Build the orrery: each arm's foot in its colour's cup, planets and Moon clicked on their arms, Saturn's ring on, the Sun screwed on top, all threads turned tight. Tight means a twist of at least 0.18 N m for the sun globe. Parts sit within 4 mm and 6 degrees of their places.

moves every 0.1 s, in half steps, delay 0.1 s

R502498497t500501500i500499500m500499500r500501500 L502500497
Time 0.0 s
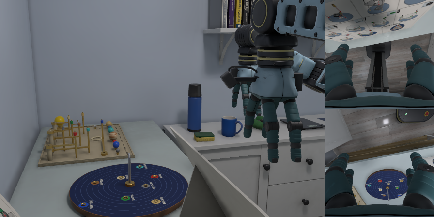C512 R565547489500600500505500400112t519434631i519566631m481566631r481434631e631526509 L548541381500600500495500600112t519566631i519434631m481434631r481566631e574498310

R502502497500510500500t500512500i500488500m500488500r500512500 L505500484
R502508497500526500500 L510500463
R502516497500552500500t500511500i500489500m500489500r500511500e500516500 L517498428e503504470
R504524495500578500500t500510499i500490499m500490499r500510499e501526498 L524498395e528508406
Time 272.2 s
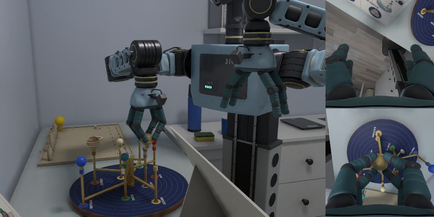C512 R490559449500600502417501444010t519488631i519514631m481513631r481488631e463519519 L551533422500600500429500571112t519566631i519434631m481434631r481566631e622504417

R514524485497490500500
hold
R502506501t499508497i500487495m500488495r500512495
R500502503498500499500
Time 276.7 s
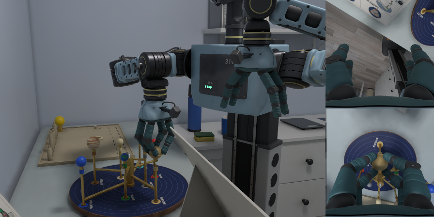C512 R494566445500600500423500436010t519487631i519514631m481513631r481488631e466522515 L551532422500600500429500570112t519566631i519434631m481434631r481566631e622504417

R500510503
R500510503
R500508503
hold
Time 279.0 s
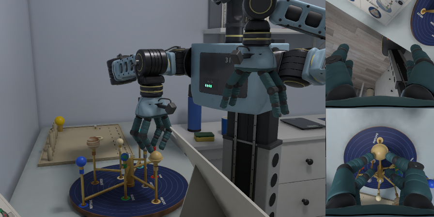C512 R492564448500600500423500436020t518482631i519518631m481518631r481482631e463521518 L551533422500600500429500571112t519566631i519434631m481434631r481566631e623503417

R500498503
hold
Rt500504500i500495500m500495500r500505500
hold
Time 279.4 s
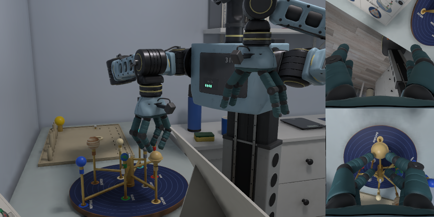C512 R492564448500600500423500436020t518482631i519518631m481518631r481482631e463521519 L551533422500600500429500570112t519566631i519434631m481434631r481566631e623503417

Rt500504500
Rt500504500i500495500m500495500r500505500
Rt500504500i500495500m500495500r500505500
Rt500504500i500495500r500505500
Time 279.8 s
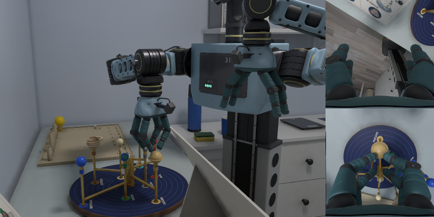C512 R491564448500600500423500436011t518487631i519513631m481513631r481487631e463521519 L551532422500600500429500571112t519566631i519434631m481434631r481566631e623503417

Rt500504500i500495500m500495500r500505500
Rt500504500i500495500m500495500r500505500
Rt500504500i500495500r500505500
Rt500504500m500496500
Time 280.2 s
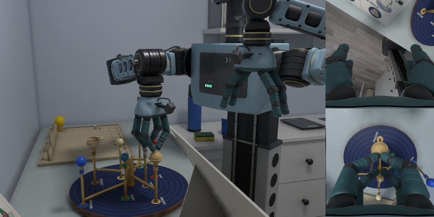C512 R491564448500600500423500436000t518491631i519508631m481508631r481492631e463521519 L551532422500600500429500570112t519566631i519434631m481434631r481566631e623503417

R499500504t500507497i500489495m500489495r500512495
R500506503t500511495i500483491m500482491r500518491
R500512503t500504498i500492497m500492497r500508497
R499514502t500503499i500494498m500494498r500506498
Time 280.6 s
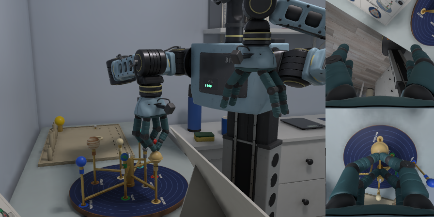C512 R491565448500600500423500436000t518494631i519505631m481506631r481495631e463521519 L551532422500600500429500571112t519566631i519434631m481434631r481566631e623503417

R499516502t500502499i500496498m500495498r500505498
R499518502t500513493i500480488m500479487r500521487
R499520502t500524485i500466475m500465473r500535473
R498520503t500530480i500459465m500458463r500541463
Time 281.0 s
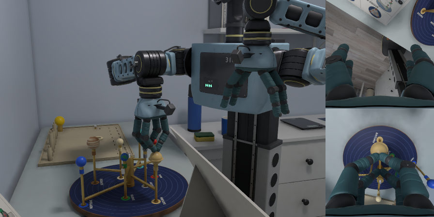C512 R491565448500600499423500436000t518494630i519505630m481505631r481495631e463522519 L551532422500600500429500570112t519566631i519434631m481434631r481566631e623503417

R498522503t500529480i500460465m500459464
hold
hold
R499500502t500527481i500461466m500460465r500540464
R498476506t500519488i500470478m500470477r500531476
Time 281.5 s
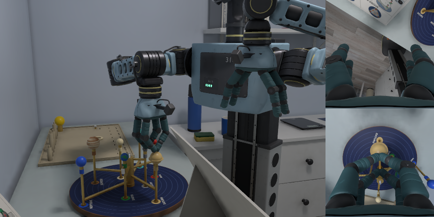C512 R491565448501600498423499436000t518495629i519504630m481505631r481496631e463522519 L551532422500600500429500570112t519566631i519434631m481434631r481566631e622503417

R488450516503504502500t500501498i500493495m500492494r500508494
R476428535502512501500t500488502i500511501m500511500r500489500e479462522
R453438570500524500500t500488502i500514502m500513501r500487501e456456559
R430462600500534500500i500513502r500488501e438470593
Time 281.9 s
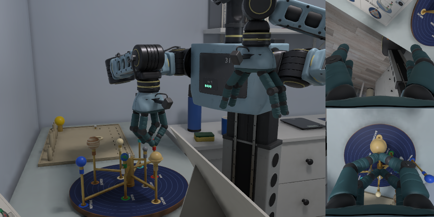C512 R490560450500600500421500438000t518492629i519505629m481507630r481494630e462519520 L551533421500600500429500571112t519566631i519434631m481434631r481566631e622503417

R412486624500544500500m500507501e432486621
R402502637502548501500
R402510644503552500500
R404512648503552500500
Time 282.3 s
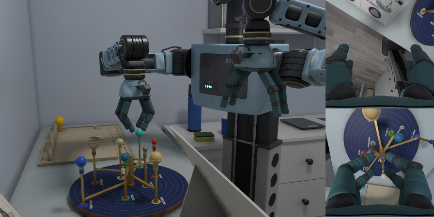C512 R477556467500600499410499456019t518483631i519518631m481518631r481482631e451516538 L551532422500600500429500571112t519566631i519434631m481434631r481566631e622503417

R407512650503552500500
R410512653503552500500
R415514654503554500500
R416514655503554500500
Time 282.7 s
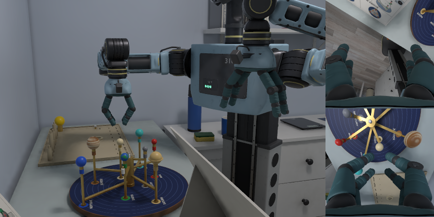C512 R462557491500600499401500483020t518483631i519518631m481518631r481482631e447518564 L551532422500600500429500570112t519566631i519434631m481434631r481566631e623504417

R418514656503554500500
R421512658502552501500
R426512659502552501500
R429512662502554501500
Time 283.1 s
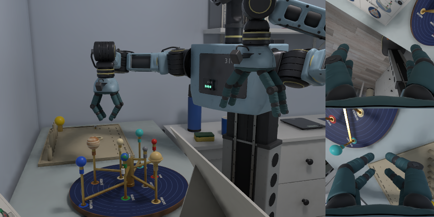C512 R449560515500600499401500513020t518483631i519518631m481518631r481482631e453518591 L551532422500600500429500570112t519566631i519434631m481434631r481566631e622504417

R433512662503554500500
R435512664503554500500e590482603
R439512664503554500500
R441510666502554501500
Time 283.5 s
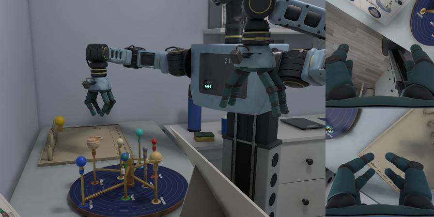C512 R438562541500600499409500542020t518483631i519518631m481518631r481482631e467514612 L551532422500600500429500570112t519566631i519434631m481434631r481566631e622504417

R445512666502552501500
R448512669502552501500
R452512671502552501500e574488541
R454512671502554501500e560496530
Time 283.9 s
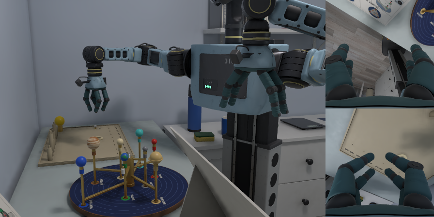C512 R428564567500600499425501566020t518482631i519518631m481518631r481482631e481512623 L551532422500600500429500570112t519566631i519434631m481434631r481566631e622504417

R459510672502554501500
R460512673502554501500
R465512674502552501500
R469512674502552501500
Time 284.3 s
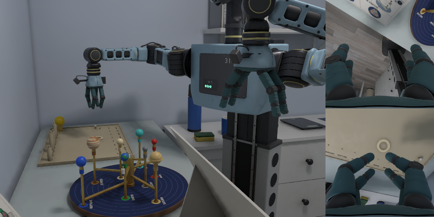C512 R421566594500600499448501585020t518482631i519518631m481518631r481482631e491511627 L551532422500600500429500570112t519566631i519434631m481434631r481566631e622503417

R474512675504552501500
R476516672504550501500
R482534651504544501500
R488558623503536502500e481520496
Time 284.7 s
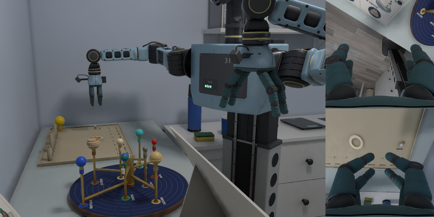C512 R416568622501600499474501597020t518482631i519518631m481518631r481482631e492510628 L551532422500600500429500570112t519566631i519434631m481434631r481566631e622503417

R493586582503524502500
R498606546
R500600520
R501580508502502501500
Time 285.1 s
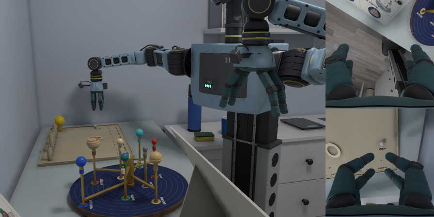C512 R414580638500600499490501599020t518482631i519518631m481518631r481482631e489514627 L551532422500600500429500571112t519566631i519434631m481434631r481566631e622503417

R502548504
hold
hold
hold
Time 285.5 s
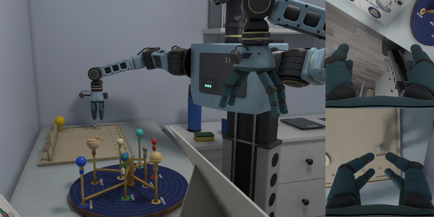C512 R414591639500600500491500600020t518482631i519518631m481518631r481482631e487516626 L550532422500600500429500570112t519566631i519434631m481434631r481566631e622503417

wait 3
R504498498
hold
R505498496
R504498498
